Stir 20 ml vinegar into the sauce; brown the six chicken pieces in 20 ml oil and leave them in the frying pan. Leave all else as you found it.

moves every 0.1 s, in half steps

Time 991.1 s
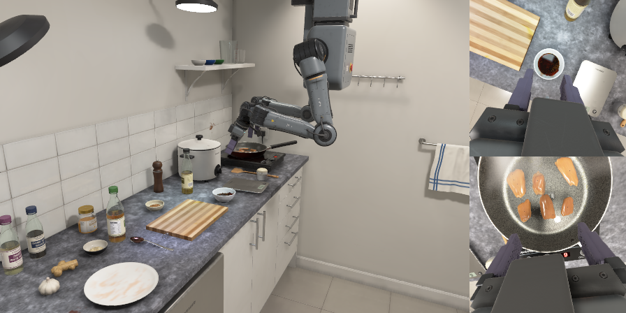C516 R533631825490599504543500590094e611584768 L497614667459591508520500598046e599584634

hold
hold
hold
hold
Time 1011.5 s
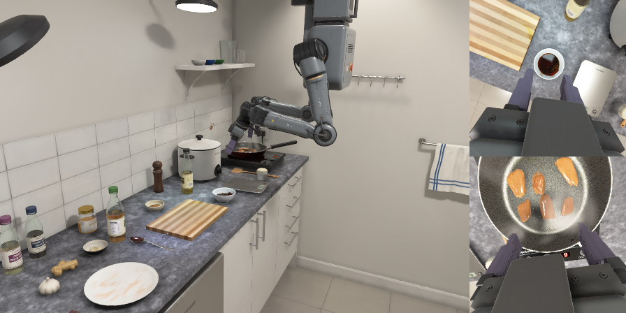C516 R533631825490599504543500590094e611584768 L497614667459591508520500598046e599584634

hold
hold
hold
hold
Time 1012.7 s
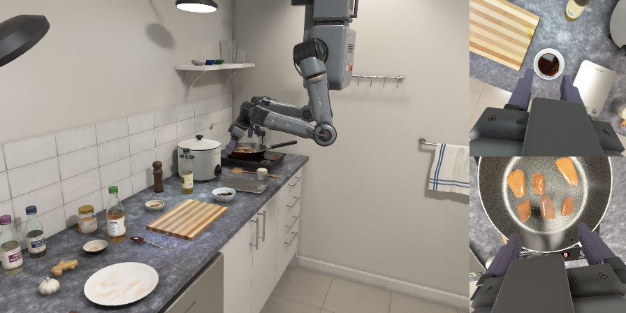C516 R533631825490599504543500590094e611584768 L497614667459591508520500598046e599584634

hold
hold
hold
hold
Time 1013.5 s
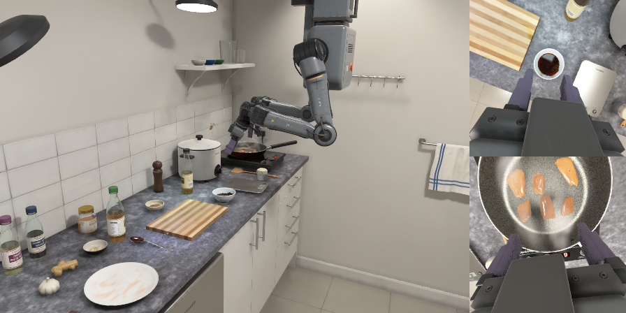C516 R533631825490599504543500590094e611584768 L497614667459591508520500598046e599584634

hold
hold
hold
hold
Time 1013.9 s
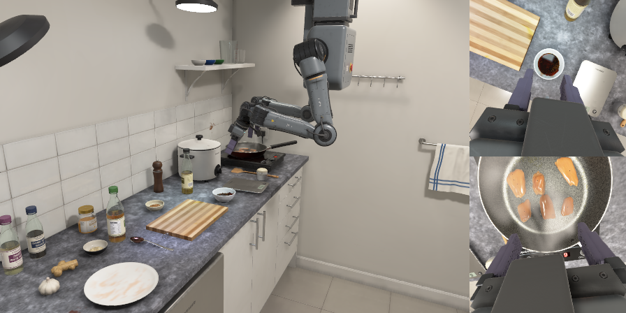C516 R533631825490599504543500590094e611584768 L497614667459591508520500598046e599584634

hold
hold
hold
hold
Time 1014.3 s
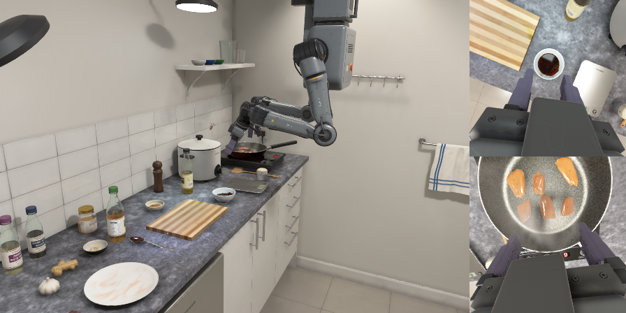C516 R533631825490599504543500590094e611584768 L497614667459591508520500598046e599584634

hold
hold
hold
hold
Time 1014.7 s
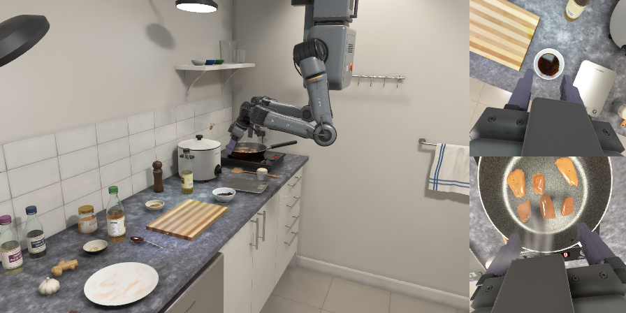C516 R533631825490599504543500590094e611584768 L497614667459591508520500598046e599584634

hold
hold
hold
hold
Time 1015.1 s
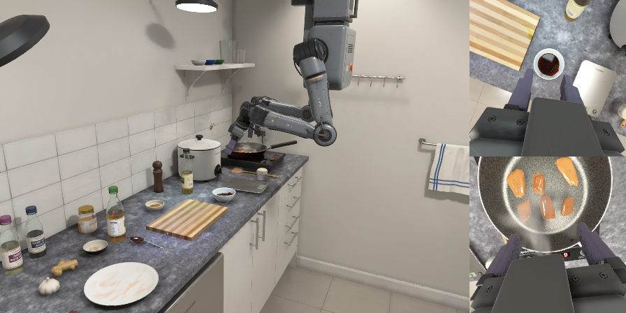C516 R533631825490599504543500590094e611584768 L497614667459591508520500598046e599584634

hold
hold
hold
hold
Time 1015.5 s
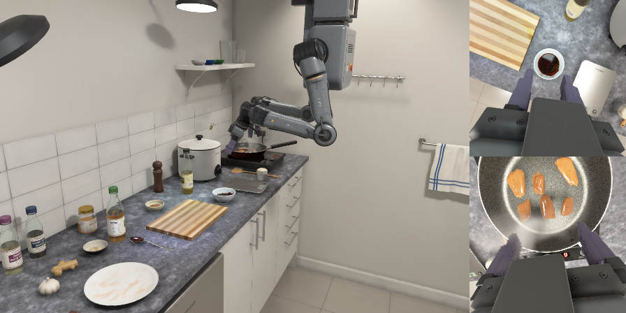C516 R533631825490599504543500590094e611584768 L497614667459591508520500598046e599584634

hold
hold
hold
hold
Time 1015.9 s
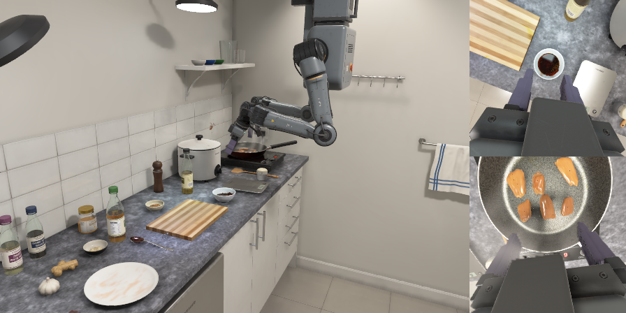C516 R533631825490599504543500590094e611584768 L497614667459591508520500598046e599584634

hold
hold
hold
hold
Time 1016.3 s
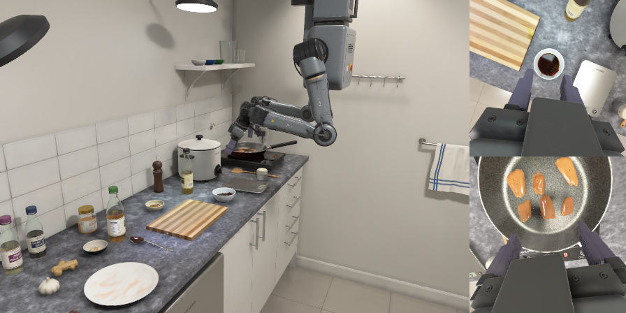C516 R533631825490599504543500590094e611584768 L497614667459591508520500598046e599584634

hold
hold
hold
hold
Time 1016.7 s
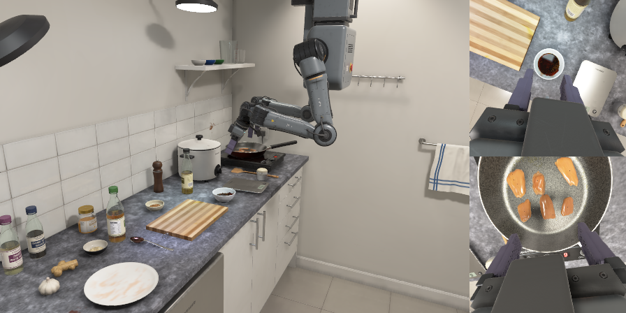C516 R533631825490599504543500590094e611584768 L497614667459591508520500598046e599584634

hold
hold
hold
hold
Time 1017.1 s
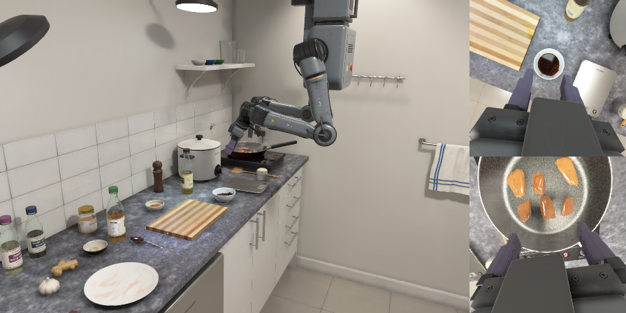C516 R533631825490599504543500590094e611584768 L497614667459591508520500598046e599584634

hold
hold
hold
hold
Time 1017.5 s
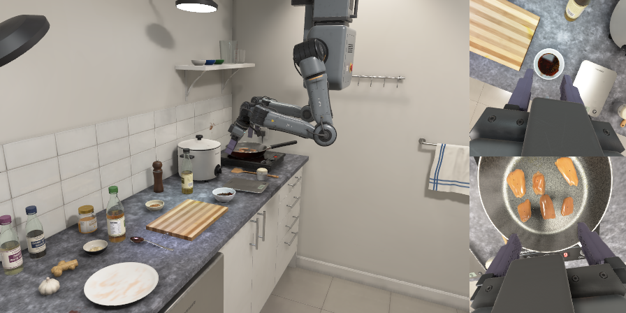C516 R533631825490599504543500590094e611584768 L497614667459591508520500598046e599584634

hold
hold
hold
hold
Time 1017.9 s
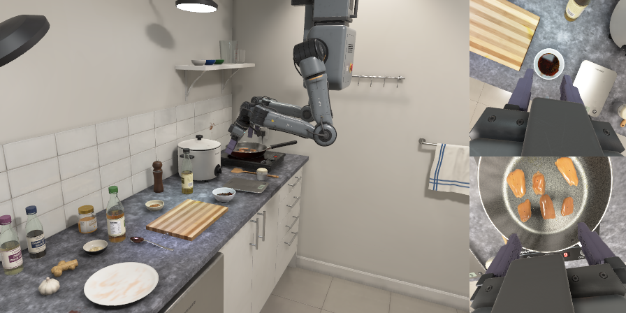C516 R533631825490599504543500590094e611584768 L497614667459591508520500598046e599584634

hold
hold
hold
hold
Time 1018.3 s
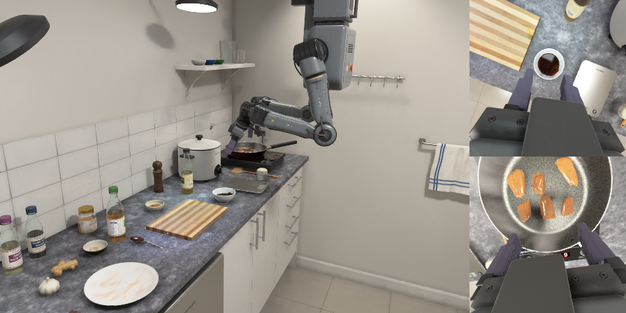C516 R533631825490599504543500590094e611584768 L497614667459591508520500598046e599584634

hold
hold
hold
hold
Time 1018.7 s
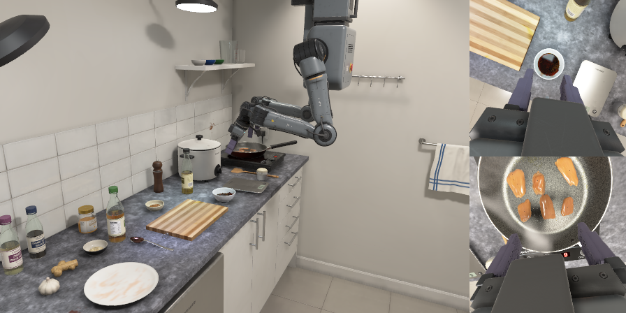C516 R533631825490599504543500590094e611584768 L497614667459591508520500598046e599584634

hold
hold
hold
hold
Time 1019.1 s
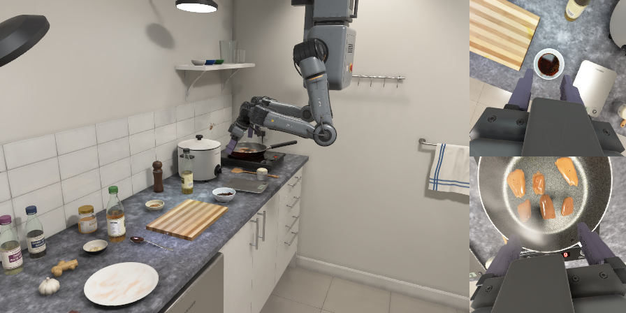C516 R533631825490599504543500590094e611584768 L497614667459591508520500598046e599584634

hold
hold
hold
hold
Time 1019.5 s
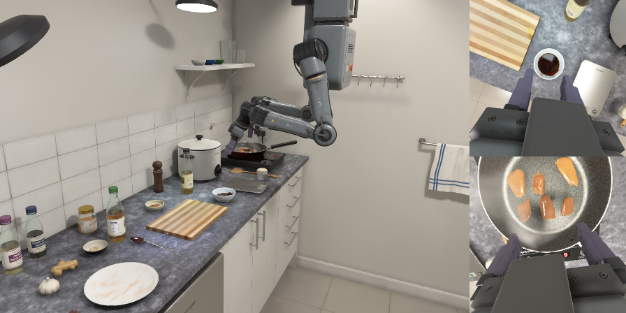C516 R533631825490599504543500590094e611584768 L497614667459591508520500598046e599584634

hold
hold
hold
hold
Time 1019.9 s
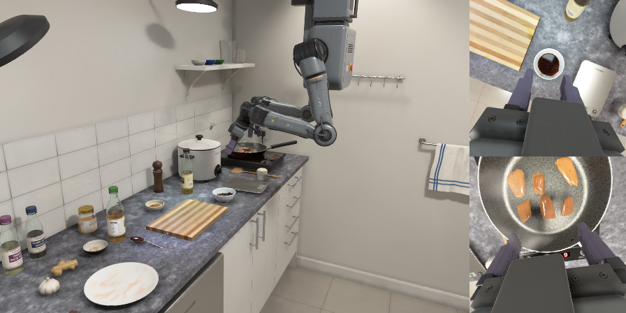C516 R533631825490599504543500590094e611584768 L497614667459591508520500598046e599584634

hold
hold
hold
hold
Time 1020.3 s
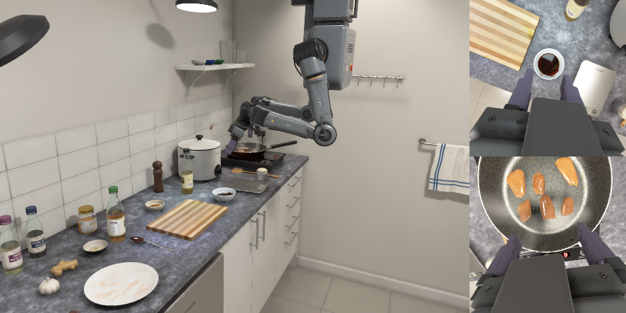C516 R533631825490599504543500590094e611584768 L497614667459591508520500598046e599584634

hold
hold
hold
hold
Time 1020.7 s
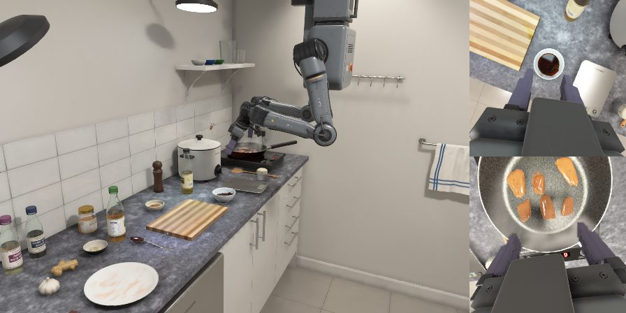C516 R533631825490599504543500590094e611584768 L497614667459591508520500598046e599584634

hold
hold
hold
hold
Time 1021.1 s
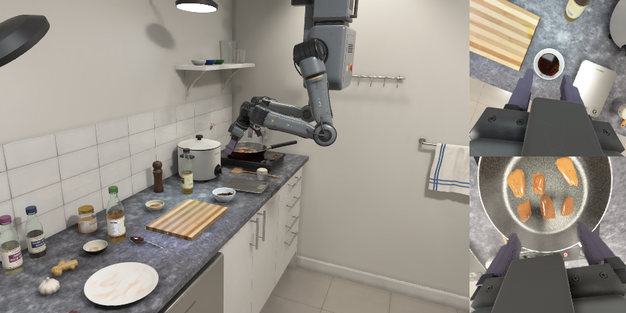C516 R533631825490599504543500590094e611584768 L497614667459591508520500598046e599584634

hold
hold
hold
hold
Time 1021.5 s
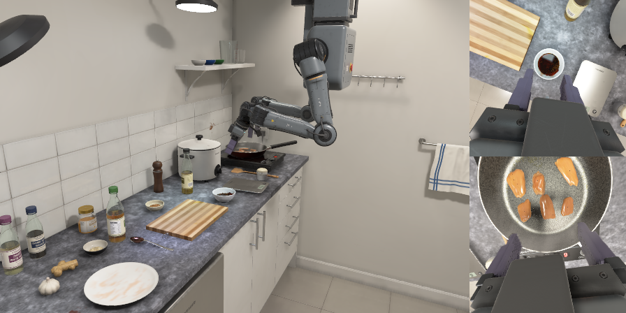C516 R533631825490599504543500590094e611584768 L497614667459591508520500598046e599584634

hold
hold
hold
hold
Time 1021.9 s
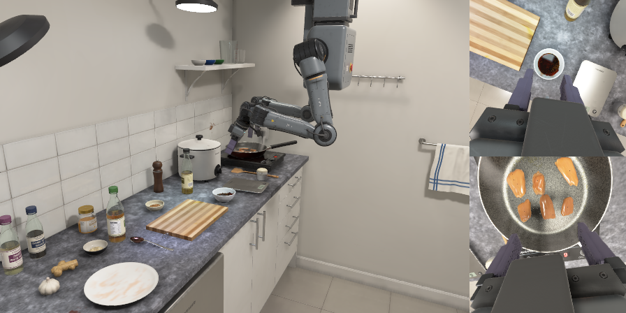C516 R533631825490599504543500590094e611584768 L497614667459591508520500598046e599584634

hold
hold
hold
hold
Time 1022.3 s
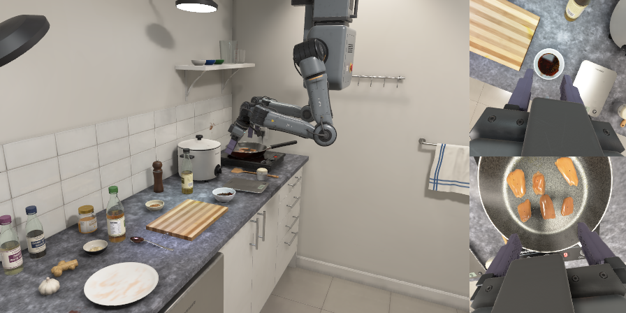C516 R533631825490599504543500590094e611584768 L497614667459591508520500598046e599584634

hold
hold
hold
hold
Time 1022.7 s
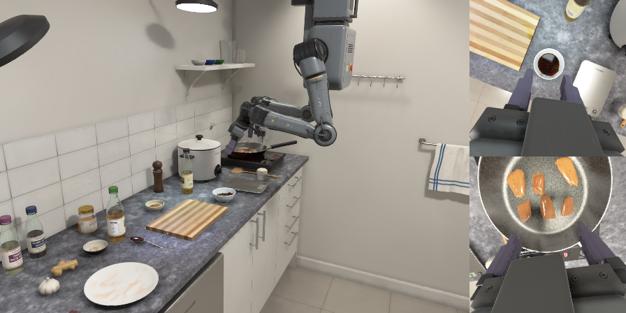C516 R533631825490599504543500590094e611584768 L497614667459591508520500598046e599584634

hold
hold
hold
hold
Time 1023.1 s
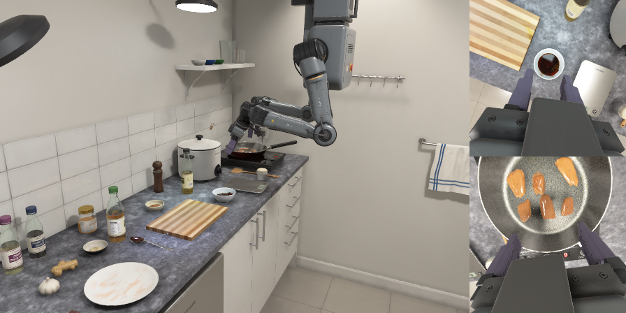C516 R533631825490599504543500590094e611584768 L497614667459591508520500598046e599584634

hold
hold
hold
hold
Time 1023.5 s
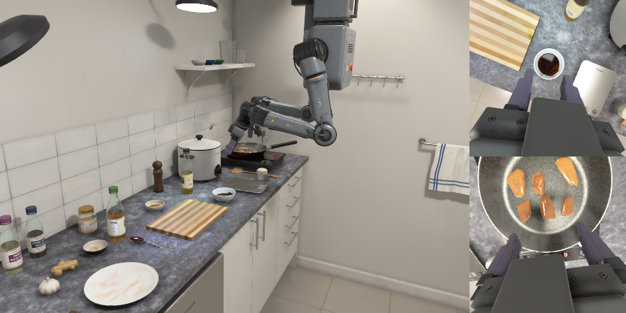C516 R533631825490599504543500590094e611584768 L497614667459591508520500598046e599584634

hold
hold
hold
hold
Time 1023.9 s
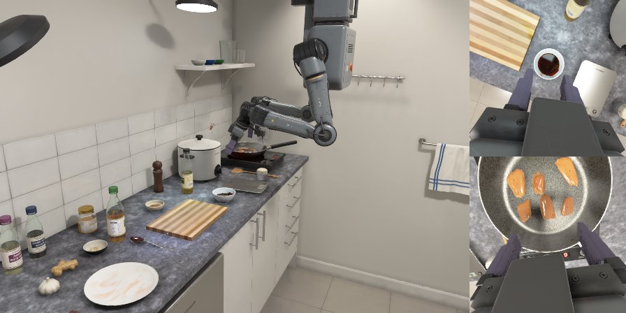C516 R533631825490599504543500590094e611584768 L497614667459591508520500598046e599584634

hold
hold
hold
hold
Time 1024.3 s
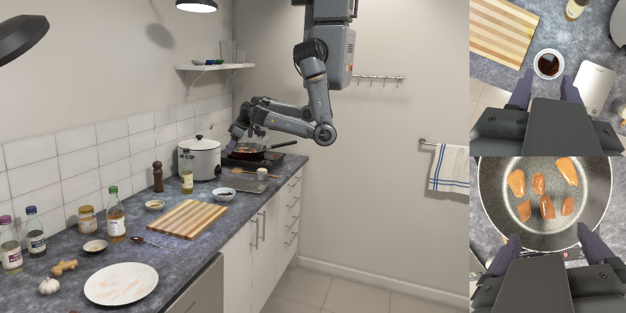C516 R533631825490599504543500590094e611584768 L497614667459591508520500598046e599584634

hold
hold
hold
hold
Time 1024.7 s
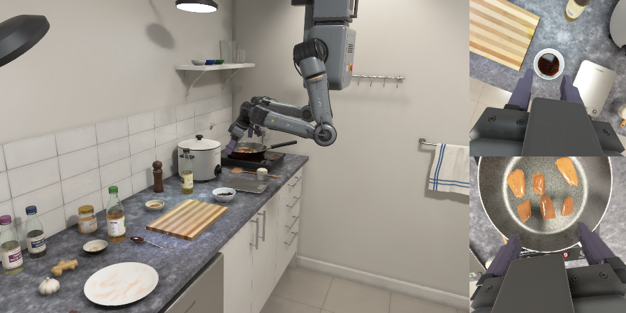C516 R533631825490599504543500590094e611584768 L497614667459591508520500598046e599584634

hold
hold
hold
hold
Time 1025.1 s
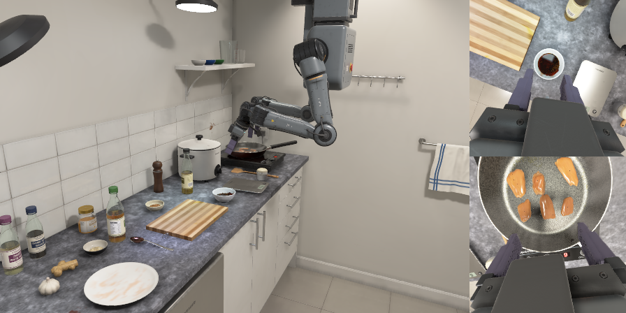C516 R533631825490599504543500590094e611584768 L497614667459591508520500598046e599584634

hold
hold
hold
hold
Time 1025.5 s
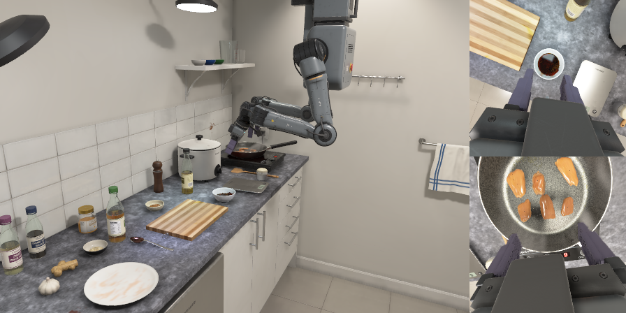C516 R533631825490599504543500590094e611584768 L497614667459591508520500598046e599584634

hold
hold
hold
hold
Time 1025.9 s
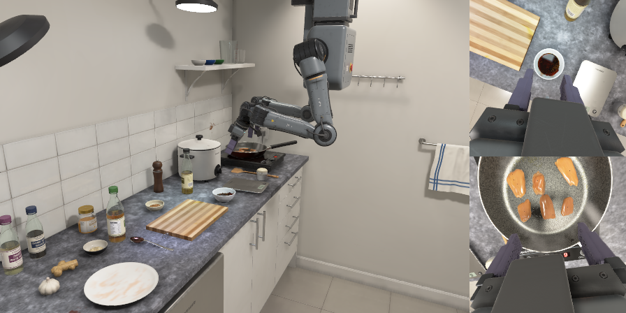C516 R533631825490599504543500590094e611584768 L497614667459591508520500598046e599584634

hold
hold
hold
hold
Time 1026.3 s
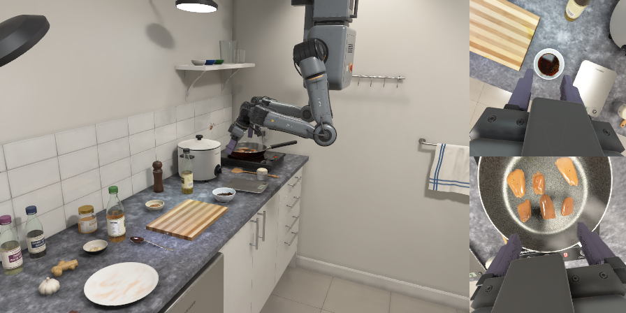C516 R533631825490599504543500590094e611584768 L497614667459591508520500598046e599584634

hold
hold
hold
hold
